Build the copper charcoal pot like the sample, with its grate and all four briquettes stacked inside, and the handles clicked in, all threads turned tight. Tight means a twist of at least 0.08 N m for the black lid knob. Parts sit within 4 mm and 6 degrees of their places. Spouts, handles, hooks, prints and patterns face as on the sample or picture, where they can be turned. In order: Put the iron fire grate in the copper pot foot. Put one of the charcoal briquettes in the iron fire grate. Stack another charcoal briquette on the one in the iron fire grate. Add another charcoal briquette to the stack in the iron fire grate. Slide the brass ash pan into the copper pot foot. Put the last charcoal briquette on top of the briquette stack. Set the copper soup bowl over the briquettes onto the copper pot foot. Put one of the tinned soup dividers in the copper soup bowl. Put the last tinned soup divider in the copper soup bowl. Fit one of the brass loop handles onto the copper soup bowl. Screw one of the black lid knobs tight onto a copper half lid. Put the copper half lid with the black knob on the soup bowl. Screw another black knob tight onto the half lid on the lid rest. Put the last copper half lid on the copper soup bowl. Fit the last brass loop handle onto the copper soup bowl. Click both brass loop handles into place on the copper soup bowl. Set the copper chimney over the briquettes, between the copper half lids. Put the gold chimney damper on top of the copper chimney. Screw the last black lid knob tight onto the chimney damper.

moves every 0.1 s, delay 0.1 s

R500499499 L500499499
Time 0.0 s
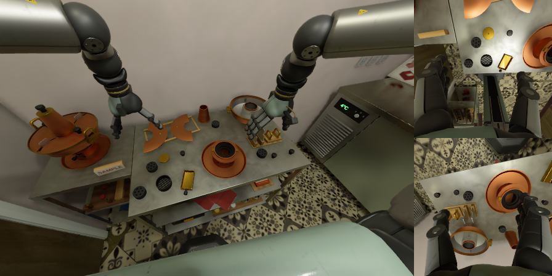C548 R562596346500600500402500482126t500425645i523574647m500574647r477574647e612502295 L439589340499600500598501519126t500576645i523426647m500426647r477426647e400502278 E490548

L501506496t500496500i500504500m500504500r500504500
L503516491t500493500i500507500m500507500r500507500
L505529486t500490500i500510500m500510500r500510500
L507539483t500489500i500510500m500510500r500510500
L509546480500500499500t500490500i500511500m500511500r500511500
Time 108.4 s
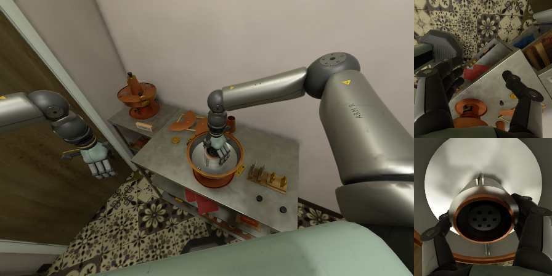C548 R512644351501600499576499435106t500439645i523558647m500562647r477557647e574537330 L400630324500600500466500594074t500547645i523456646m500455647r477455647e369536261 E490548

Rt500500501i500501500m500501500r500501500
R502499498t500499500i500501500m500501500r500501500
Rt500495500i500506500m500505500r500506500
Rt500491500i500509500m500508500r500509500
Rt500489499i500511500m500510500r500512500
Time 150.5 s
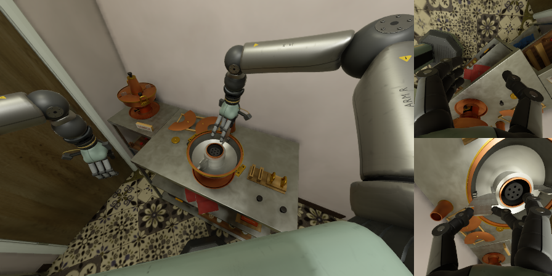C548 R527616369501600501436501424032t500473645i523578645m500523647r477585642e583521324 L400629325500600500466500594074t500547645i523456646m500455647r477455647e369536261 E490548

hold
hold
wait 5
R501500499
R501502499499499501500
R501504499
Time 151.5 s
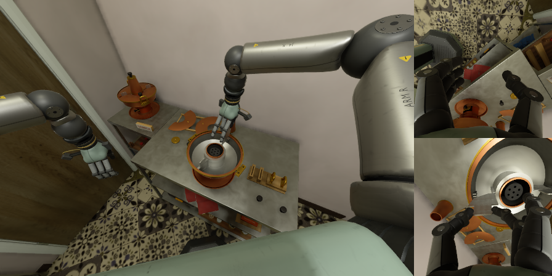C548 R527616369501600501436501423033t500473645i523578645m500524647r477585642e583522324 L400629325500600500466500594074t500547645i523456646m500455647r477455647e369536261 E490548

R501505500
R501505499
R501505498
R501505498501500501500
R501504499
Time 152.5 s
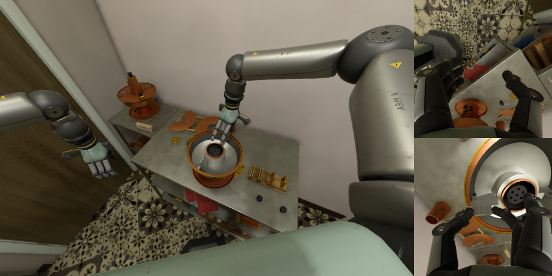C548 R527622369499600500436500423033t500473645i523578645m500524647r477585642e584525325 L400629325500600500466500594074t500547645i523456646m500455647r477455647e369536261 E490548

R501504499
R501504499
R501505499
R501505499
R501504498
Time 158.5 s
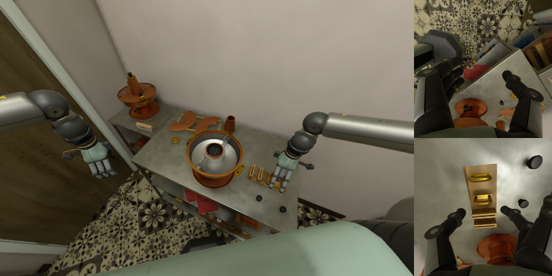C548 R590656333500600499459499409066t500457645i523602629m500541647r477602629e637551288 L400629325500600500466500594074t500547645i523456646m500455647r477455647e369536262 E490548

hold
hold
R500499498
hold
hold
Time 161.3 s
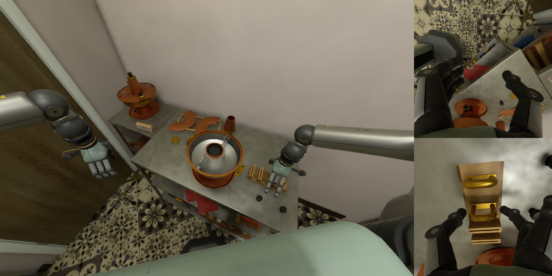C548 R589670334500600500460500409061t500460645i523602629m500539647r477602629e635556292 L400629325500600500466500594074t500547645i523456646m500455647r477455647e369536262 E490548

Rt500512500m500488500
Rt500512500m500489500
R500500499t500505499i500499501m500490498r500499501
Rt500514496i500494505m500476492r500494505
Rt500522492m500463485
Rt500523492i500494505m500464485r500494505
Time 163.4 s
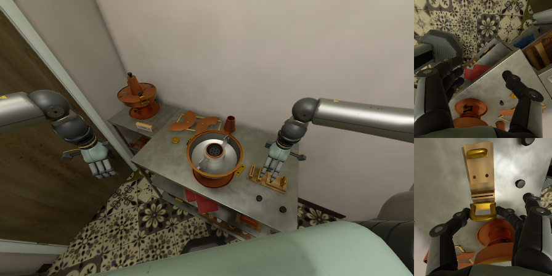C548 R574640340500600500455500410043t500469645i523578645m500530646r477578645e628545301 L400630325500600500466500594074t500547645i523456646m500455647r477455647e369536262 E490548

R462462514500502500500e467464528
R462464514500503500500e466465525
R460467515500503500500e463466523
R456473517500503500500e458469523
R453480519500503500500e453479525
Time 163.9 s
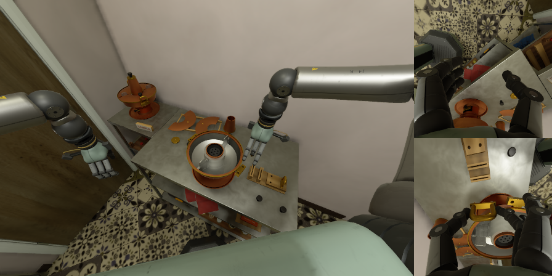C548 R552622348501600500451501413043t500469645i523578645m500530646r477578645e609526313 L400629325500600500466500594074t500547645i523456646m500455647r477455647e369536262 E490548

R452486519500504500500e453488524
R451489519500504500500e452493523
R450491519500503501500e450494520
R450493520500503501500e445489515
R451497520500504500500e443494513
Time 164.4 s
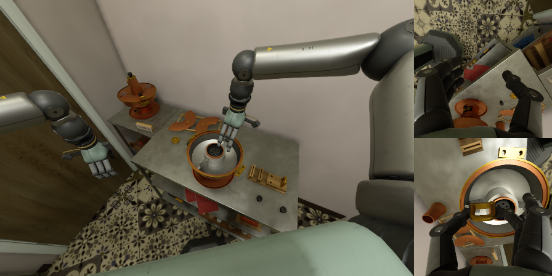C548 R528616358501600500446501416043t500469645i523578645m500530646r477578645e589521322 L400630325500600500466500594074t500547645i523456646m500455647r477455647e369536261 E490548

R451501520501504500500e444503512
R451506519501504500500
R452507520501503500500
R452508519500503500500
R455508518500504501500
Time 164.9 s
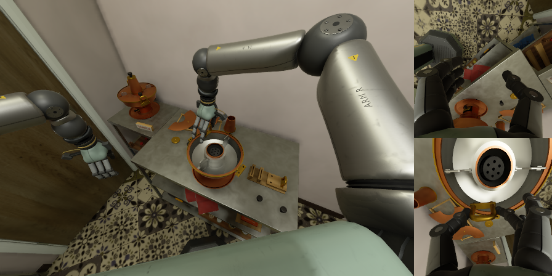C548 R501617369502600500440501420043t500469645i523578645m500530646r477578645e558522327 L400629325500600500466500594074t500547645i523456646m500455647r477455647e369536261 E490548

R463511515501503501500
R474514511501502500500
R488516506
R498515501
R503509500
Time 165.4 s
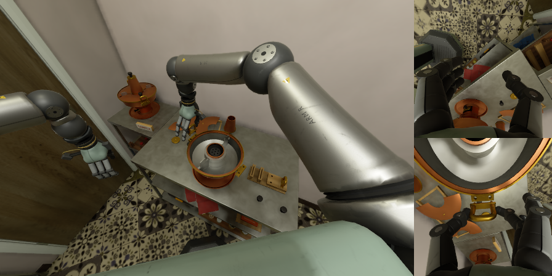C548 R483624376502600499436501423043t500469645i523578645m500530646r477578645e535532326 L400629324500600500466500594074t500547645i523456646m500455647r477455647e370536261 E490548

R502503499
hold
hold
hold
R502499498
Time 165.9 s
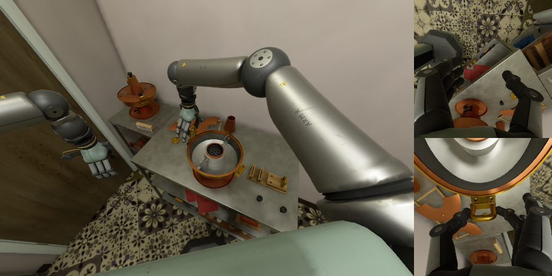C548 R483627376502600500436501423043t500469645i523578645m500530646r477578645e535534326 L400629324500600500466500594074t500547645i523456646m500455647r477455647e370536261 E490548

hold
hold
hold
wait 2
R502500498
R503502498
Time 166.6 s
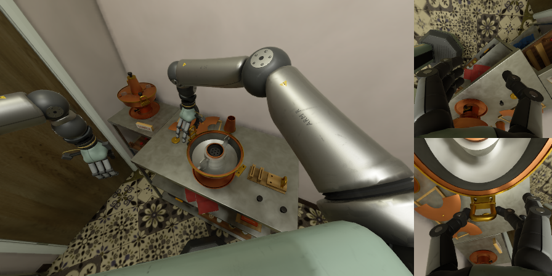C548 R483627376502600500436501423043t500469645i523578645m500530646r477578645e535534326 L400629324500600500466500594074t500547645i523456646m500455647r477455647e370536261 E490548

R504503497500501501500
R503504497
R503505497
R502505498
R501505499
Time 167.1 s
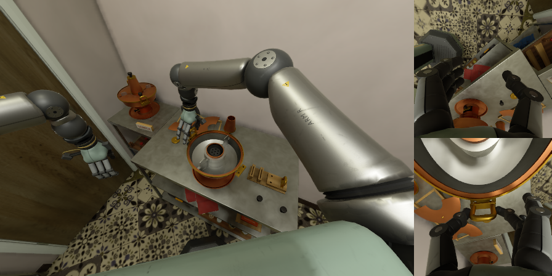C548 R484629375501600500436501424043t500469645i523578645m500530646r477578645e537535327 L400629324500600500466500594074t500547645i523456646m500455647r477455647e369536261 E490548

R501505499
R502505498
R502504498
R502504498
R502503499
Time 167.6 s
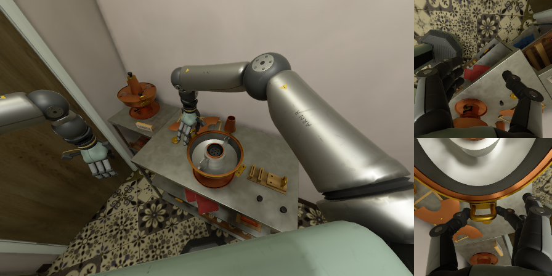C548 R484632375501600500436501424043t500469645i523578645m500530646r477578645e537537328 L400629324500600500466500594074t500547645i523456646m500455647r477455647e370536261 E490548

R502502499
hold
R502499499
hold
hold
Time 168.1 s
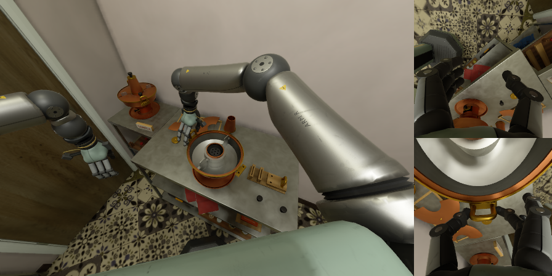C548 R484633376501600500436501424043t500469645i523578645m500530646r477578645e537537328 L400629325500600500466500594074t500547645i523456646m500455647r477455647e370536261 E490548

hold
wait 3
R502502498
R502504498
R502506498
hold
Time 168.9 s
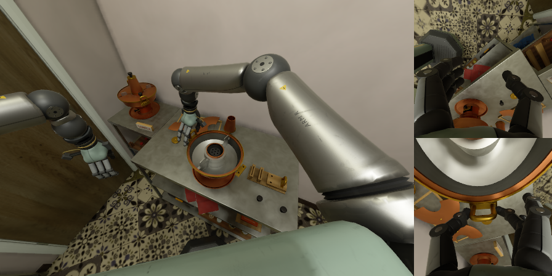C548 R484633376501600500436501424043t500469645i523578645m500530646r477578645e537537328 L400629325500600500466500594074t500547645i523456646m500455647r477455647e370536262 E490548

R502507499
hold
R502507498
hold
hold
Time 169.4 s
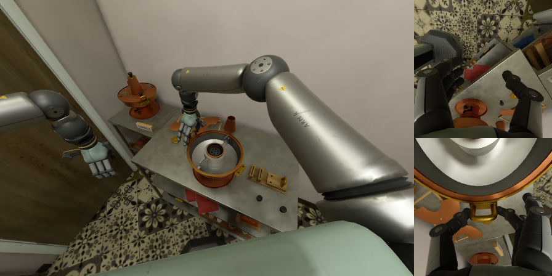C548 R483633376501600500435501424043t500470644i523578645m500530646r477578645e537538328 L400629325500600500466500594074t500547645i523456646m500455647r477455647e370536262 E490548

hold
hold
R501499499500500500500
R502499498
R502501498
hold
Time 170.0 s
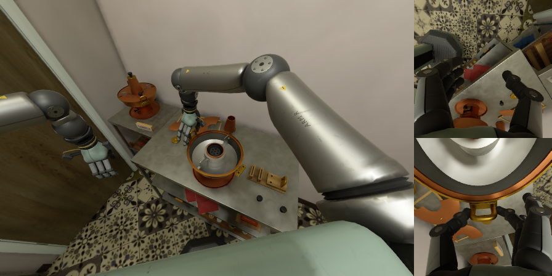C548 R484633376501600500435501424043t500470644i523578645m500530646r477578645e537537328 L400629325500600500466500594074t500547645i523456646m500455647r477455647e370536261 E490548

hold
hold
Rt500518495m500470490 L501490499
Rt500506499m500489498 L501481499
Rt500499500m500500501 L502476500e503486499
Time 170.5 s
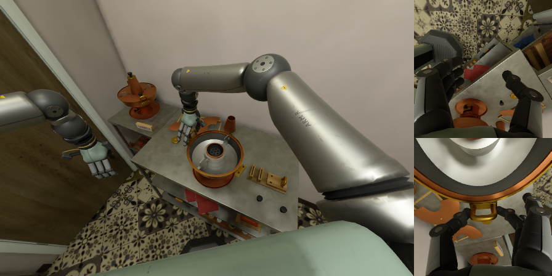C548 R484633376501600500435501424043t500470644i523578645m500530646r477578645e537537328 L400628324500600500466500594074t500547645i523456646m500455647r477455647e370535261 E490548

Rm500501500 L502476500e505482500
L502479500e504485500
Rt500499500m500500499 L501485499
R501501499t500497500m500502500 L501492499
R501499498t500493500i500508496m500506500r500508496
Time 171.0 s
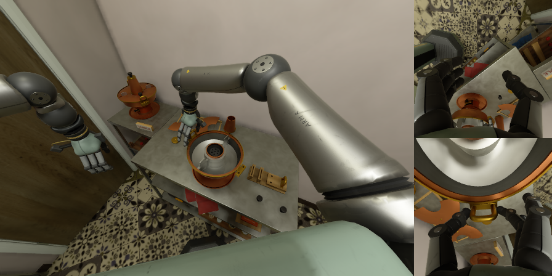C548 R484633376501600500435501424048t500467645i523578645m500533647r477578645e537537328 L400617325500600500466499594074t500547645i523456646m500455647r477455647e370529259 E490548

R501488498t500489500i500514492m500510500r500515491
R502475499t500492500i500519488m500507500r500519488
R508466497500498500500i500515489r500515490
R517465494500496500500i500511491r500511492
R533479491500492500500i500507495r500506495
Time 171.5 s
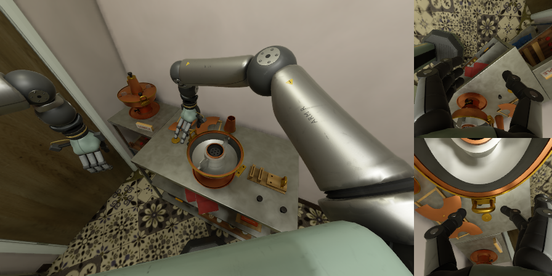C548 R486623375501600500437501422066t500458645i523597634m500541647r477597634e542529327 L400617325500600500466500594074t500547645i523456646m500455647r477455647e371528259 E490548

R547495489500489500500r500504497
R554503487500487500500i500502498
R555504487500486500500e551490497
R554504486499486500500
R552503486499487500500i500501499
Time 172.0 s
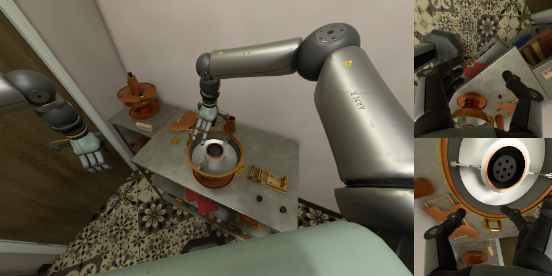C548 R511621370501600501456501410066t500458645i523601630m500541647r477602629e570523327 L400617325500600500466500594074t500547645i523456646m500455647r477455647e370528259 E490548

R552504486500487500500i500501500 L500499498
R554506487500487500500
R553507487500487500500
R553508487500487500500e544509485
R552508487500487500500
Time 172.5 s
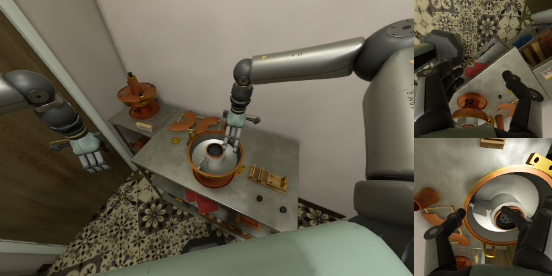C548 R539624363500600501479501402066t500458645i523603629m500541647r477602630e596524320 L400617325500600500466500594074t500547645i523456646m500455647r477455647e370528259 E490548

R550509487499488500500
R543507489500489499500
R536506491500491499500 L500499499
R527504492500493500500e519513490
R519503495500495500500e514512493
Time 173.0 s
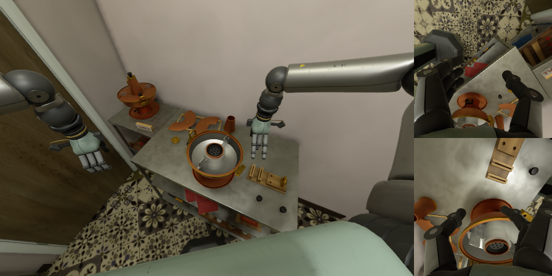C548 R562628358500600500500500400066t500458645i523603629m500541647r477602630e613528311 L400616325500600500466500594074t500547645i523456646m500455647r477455647e370528259 E490548

R510502497e506506497
R503500498
hold
hold
hold
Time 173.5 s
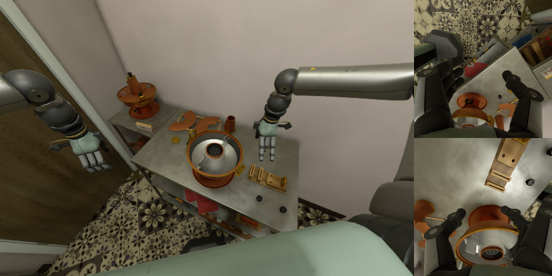C548 R566629357500600500503500400066t500458645i523603629m500541647r477602630e616530310 L400616325500600500466500594074t500547645i523456646m500455647r477455647e370528259 E490548

B500502496
B500505488
R500499499 B500509480
B500513472
B500517464
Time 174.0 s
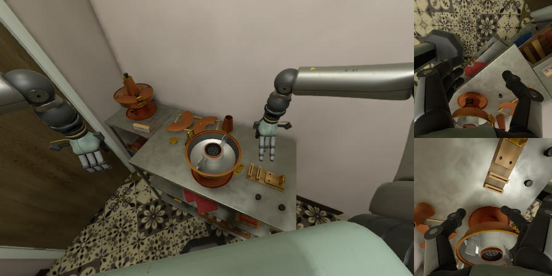C548 R566629357500600500503500400066t500458645i523603629m500541647r477602630e615530308 L400616325499600500466500594074t500547645i523456646m500455647r477455647e369528261 E490548

B500520456
B500523449
R500499499 B500525443
B500527438
B501530432
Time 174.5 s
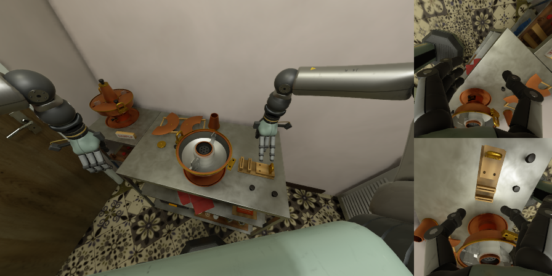C548 R566629357500600500503500400066t500458645i523603629m500541647r477602630e616530310 L400616325500600500466500594074t500547645i523456646m500455647r477455647e370528260 E490548

B501533427
B501534425
B501536420
B501536419
B502537418
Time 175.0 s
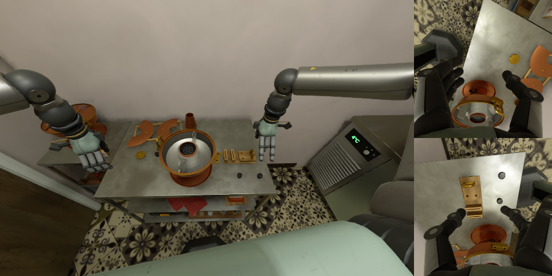C548 R566629358500600500503500400066t500458645i523603629m500541647r477602630e617530306 L400616325500600500466500594074t500547645i523456646m500455647r477455647e370528263 E490548

B502537417
B501536419
B501536418
B501535422
B501535423
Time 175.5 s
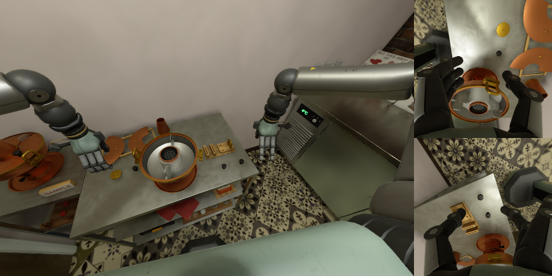C548 R566629358500600500503500400066t500458645i523603629m500541647r477602630e617530306 L400616325500600500466500594074t500547645i523456646m500455647r477455647e370528263 E490548

B501533427
B501530432
B501528438
B500525445
B500522451
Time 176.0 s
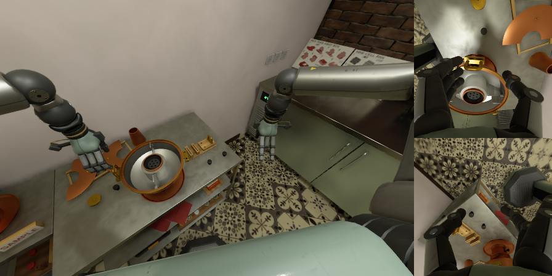C548 R566629358500600500503500400066t500458645i523603629m500541647r477602630e616530310 L400616325500600500466500594074t500547645i523456646m500455647r477455647e370528260 E490548

B500519457
B500516465
B500512472
B500508481
B500505489
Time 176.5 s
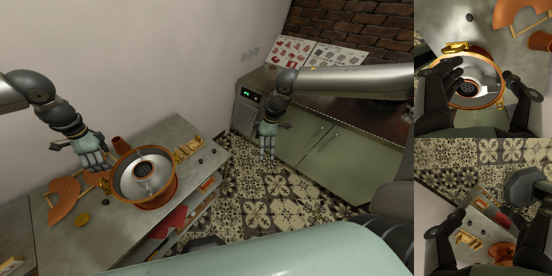C548 R566629358500600500503500400066t500458645i523603629m500541647r477602630e616530310 L400616325500600500466500594074t500547645i523456646m500455647r477455647e370528260 E490548

hold
hold
hold
hold
hold
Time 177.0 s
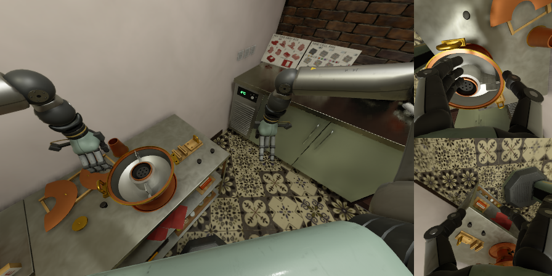C548 R566629357500600500503500400066t500458645i523603629m500541647r477602630e616530310 L400616325500600500466500594074t500547645i523456646m500455647r477455647e370528259 E490548

E505500
E525500
E556500
E590501
E617501
E631501
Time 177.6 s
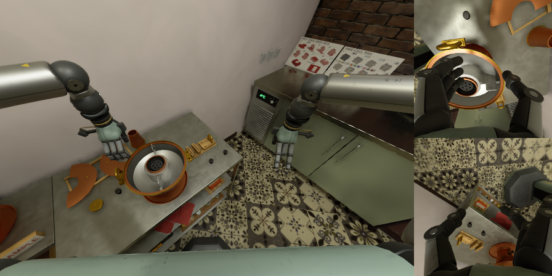C548 R589629343500600500484500401066t500458645i523603629m500541647r477602630e629530287 L420616343500600500485500599074t500547645i523456646m500455647r477455647e378528285 E501548

E630501
E615500
E585500
E550500
hold
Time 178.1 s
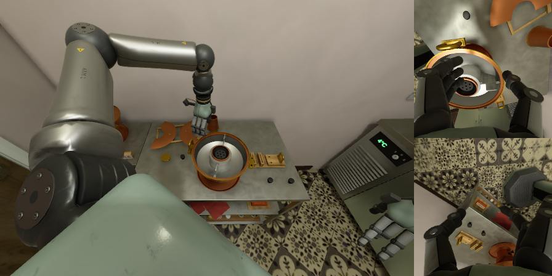C548 R639629270500600500428500431066t500458645i523603629m500541647r477602630e637530201 L504616371500600501547500588074t500547645i523456646m500455647r477455647e436528350 E538549

hold
hold
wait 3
Li500498500m500499500r500499500
Lt500506502i500488501m500494501r500491500
Lt500516503i500473499m500484502r500468498
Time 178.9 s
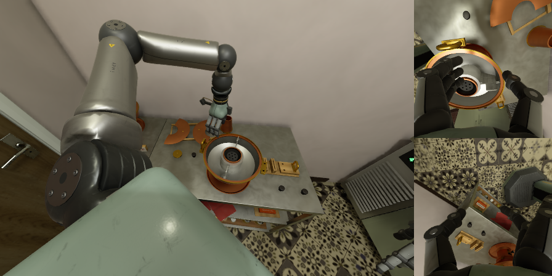C549 R642629259500600500422500437066t500458645i523603629m500541647r477602630e635530190 L515616371500600501554500584076t500548645i523453647m500454647r477453647e445528355 E543549

Lt500524501i500457492m500476500r500455491
Lt500522499i500456484m500477499r500461489
Lt500515498i500473488r500475488
Lt500509498i500487491r500487491
Li500492493m500499499r500493494
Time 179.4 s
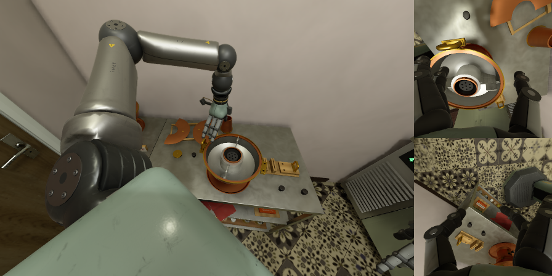C549 R642629259500600500422500437066t500458645i523603629m500541647r477602630e635530190 L515616371500600501554500584126t500573646i523403634m500426647r477404635e445528355 E543549

hold
L496499499t500498500m500502500r500494495
L487500498500499500500t500494500m500505500
L476502498500497500500t500491500m500509500
L464504498500495500500t500489500m500510500
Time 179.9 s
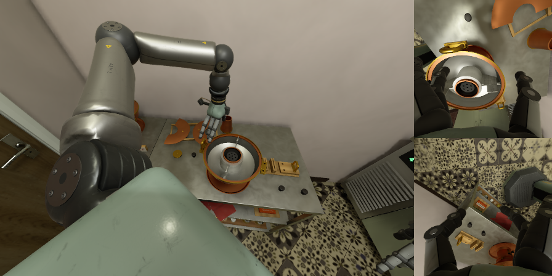C549 R642629259500600500422500437066t500458645i523603629m500541647r477602630e634530190 L510617371500600501552500585120t500570646i523398629m500432647r477399630e440530354 E543549

L458509498500495500500t500490499m500511499
L461522497500496500500t500492499m500510499
L469534498500497500500t500494500m500511500
L476541498500497500500t500494500m500511500
L480544498500498500500t500494500m500511500e491517498
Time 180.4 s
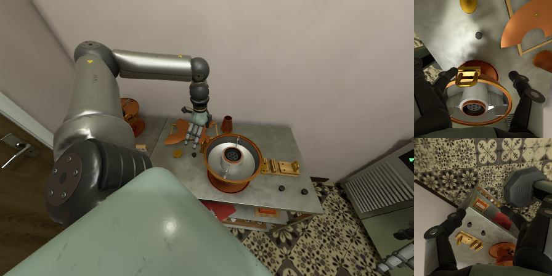C548 R642629259500600500422500437066t500458645i523603629m500541647r477602630e635530191 L493628370500600500547500588095t500559645i523398629m500446647r477397629e426538351 E543549

L482546498500498500500t500492500m500512500
L485544499500498500500t500492500m500512500
L487544498t500491500m500512500e498523501
L489541498501499500500t500491500m500512500e499523501
L491535499t500491500m500505500e502518502
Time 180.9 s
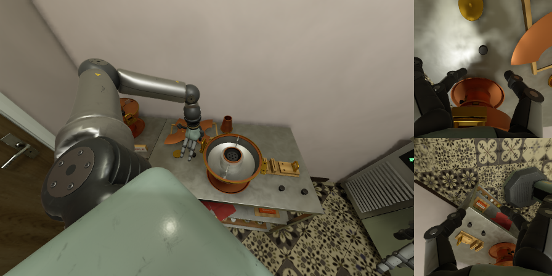C549 R642629259500600500422500437066t500458645i523603629m500541647r477602630e635529191 L485653369500600500544500590068t500549645i523398629m500464647r477397629e422548350 E543549

Re501500502 L495527500501499500500t500491500m500505500e504512502
L497521499t500491500
L499515499t500491500
L500507498t500497500
Lt500494499i500501501m500511498r500501501
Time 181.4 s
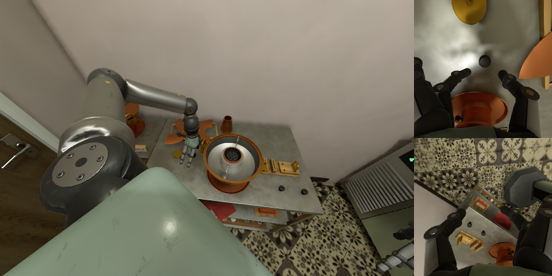C549 R642629259500600500422500437066t500458645i523603629m500541647r477602630e635530190 L483666369500600500543500590050t500537645i523398629m500470647r477397629e423555351 E543549

Lt500498499i500499500m500501500r500500499
Lt500495499m500498500
Lt500496500m500495501
Li500501501r500496496
Lr500496496
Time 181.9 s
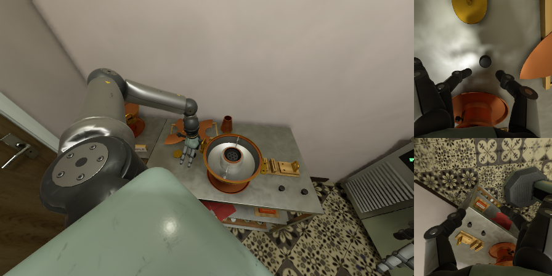C549 R642629259500600500422500437066t500458645i523603629m500541647r477602630e635530191 L483666369500600500543500590044t500532645i523397629m500471647r477401632e423555351 E543549

Lr500496496
Lr500496496
L499500500r500496496
L496504503r500496496
L494509505
L495514504
L497515502
L499513500
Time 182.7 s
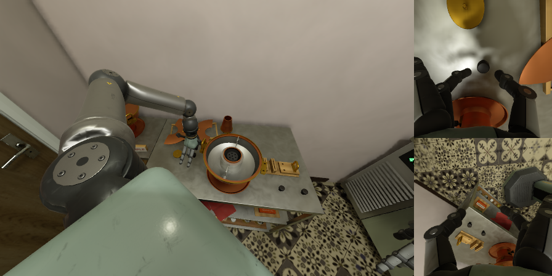C549 R642629259500600500422500437066t500458645i523603629m500541647r477602630e635530191 L482671371500600500543500590043t500531645i523397629m500470647r477401632e425557351 E543549

L499510499r500496496
L499505499
L499501499
Lr500496496
L500499499
hold
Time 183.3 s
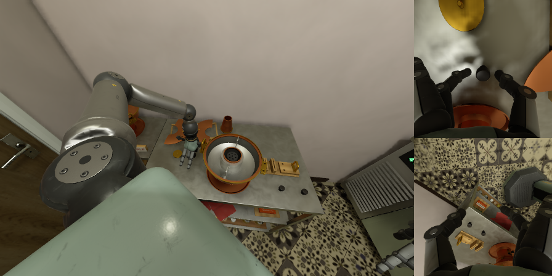C549 R642629259500600500422500437066t500458645i523603629m500541647r477602630e635530190 L482675371500600500543500590043t500531645i523397629m500470647r477402633e425558351 E543549

Lr500496496
L500499499
L501499499
Lr500496496
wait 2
Lt500498500m500502500
Lt500495500m500506500
Lt500491500m500509500
Lt500489500m500511500
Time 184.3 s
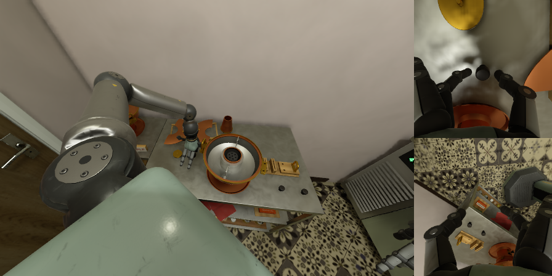C549 R642629259500600500422500437066t500458645i523603629m500541647r477602630e635530190 L482675371500600500543500590040t500530645i523397629m500472647r477402633e426558352 E543549

Lt500488500m500511500
Lt500497500m500505499r500496496
Lt500494498i500502502m500512496r500498498
Lt500489495i500506505m500520491r500501501
Lt500486494i500508506m500522490r500504503
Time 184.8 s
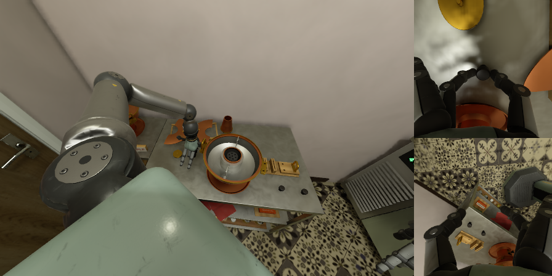C549 R642629259500600500422500437066t500458645i523603629m500541647r477602630e635530191 L482675371500600500543500590022t500522645i523398630m500482647r477403634e426558352 E543549

Lt500484494i500507506m500523490r500505504
Li500506505m500522491r500505504
Li500507505r500505504
Li500506504
L499497499
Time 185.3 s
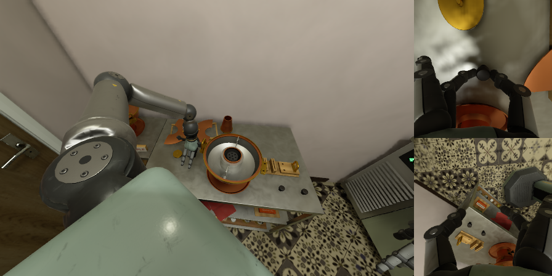C549 R642629259500600500422500437066t500458645i523603629m500541647r477602630e635530190 L482675371500600500543500590021t500521645i523407638m500482646r477409638e426558352 E543549

L499488501i500504502
L497480505500497499500i500504503
L492481517499485500500i500505503
L486486529499472500500
L483490537500466500500i500499499
